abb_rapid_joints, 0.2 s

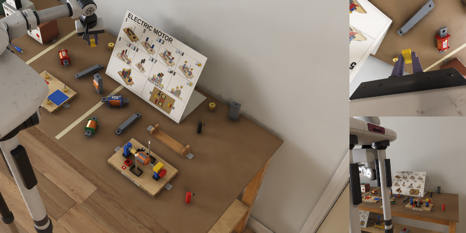R joints -69 93 95 87 95 80 111, 788 266 932, 14 10 -98, -77 64 -5, 20. Torso joints 684. Base. Camera -203 -895 2277, 52 37 -77, 63 -78 5
MoveAbsJ [-68.5,92.5,94.6,86.8,95.3,79.7,110.6], vmax, fine, tool0;
g_MoveTo 19.9;
Set_torso [684.5];
Set_base [0.0,0.0,0.0];

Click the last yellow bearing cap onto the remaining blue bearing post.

MoveAbsJ [-69.5,93.3,94.2,97.0,93.7,83.1,85.8], vmax, fine, tool0;
g_MoveTo 0.0;
Set_base [0.0,-0.1,0.0];
